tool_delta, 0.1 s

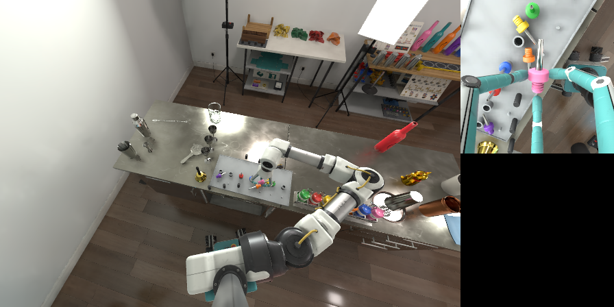R 175 982 370, 0 100 0, -28 0 -96, 36, tips 0 -20 201, 20 13 202, -26 15 200. Base. Camera 1149, 0 87 50, 100 0 0

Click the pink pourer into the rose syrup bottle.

R566506484500501499485t500503499i496495499m500500500 B500500500
